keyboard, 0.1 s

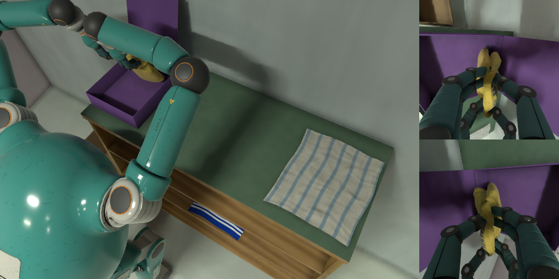R -283 737 821, 17 88 44, -48 47 -74, 5, tips 0 -11 144, 12 10 145, -12 11 145. L -354 735 867, 34 88 33, 47 -47 74, 5, tips 0 11 145, 12 -11 146, -12 -11 146. Base. Camera 1758, -5 83 55, 100 6 0

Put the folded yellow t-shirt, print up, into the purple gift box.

R> d2 f1 w2 x5 L> d1 f1 w2 x5
